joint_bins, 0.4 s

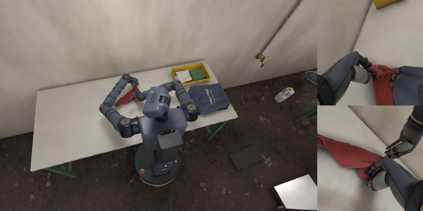R joints 73 6 -100 98 31 -79 92, 487 101 816, 4 2 -100, 98 18 5, 16, tips 15 33 124, 21 64 125, 4 65 125, -13 64 122, -27 66 109. L joints 60 27 -60 84 61 -71 2, 602 84 860, -10 9 -99, -71 70 13, 2, tips 17 -40 123, 21 -59 126, 4 -56 124, -12 -53 121, -27 -55 109. Torso joints 659. Base. Camera -368 184 2170, 47 -18 -87, -28 -96 5

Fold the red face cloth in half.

128 128 128 129 127 126 128 0 130 142 124 128 122 125 128 127 126 128 124 128 128 124 128 128 128 128 129 128 128 128 0 128 128 128 128 128 128 128 128 128 128 128 128 128 128 128 128 128 128 128
